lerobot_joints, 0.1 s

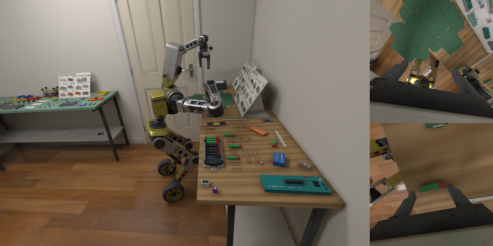R joints 94 58 -74 134 -74 103 7, 298 -193 42, -1 0 -100, 95 -31 0, 80. L joints 157 14 -119 70 -28 108 -119, 358 80 328, 0 0 -100, 21 -98 0, 110. Torso joints 231. Base. Camera -164 -1367 612, 18 87 -46, 96 -25 -9
{"right_j1.pos": 94.2, "right_j2.pos": 57.6, "right_j3.pos": -73.6, "right_j4.pos": 134.2, "right_j5.pos": -73.9, "right_j6.pos": 102.8, "right_j7.pos": 6.8, "right_grip.pos": 73, "left_j1.pos": 156.7, "left_j2.pos": 13.7, "left_j3.pos": -118.6, "left_j4.pos": 69.7, "left_j5.pos": -28.5, "left_j6.pos": 108.3, "left_j7.pos": -119.0, "left_grip.pos": 100, "t1.pos": 231.0, "forward.pos": 0.0, "left.pos": 0.0, "turn_left.pos": 0.0}

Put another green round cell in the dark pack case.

{"right_j1.pos": 92.2, "right_j2.pos": 58.0, "right_j3.pos": -74.7, "right_j4.pos": 134.9, "right_j5.pos": -76.7, "right_j6.pos": 101.4, "right_j7.pos": 6.6, "right_grip.pos": 73, "left_j1.pos": 156.7, "left_j2.pos": 13.7, "left_j3.pos": -118.6, "left_j4.pos": 69.7, "left_j5.pos": -28.5, "left_j6.pos": 108.3, "left_j7.pos": -119.0, "left_grip.pos": 100, "t1.pos": 231.1, "forward.pos": 0.0, "left.pos": 0.0, "turn_left.pos": 0.0}
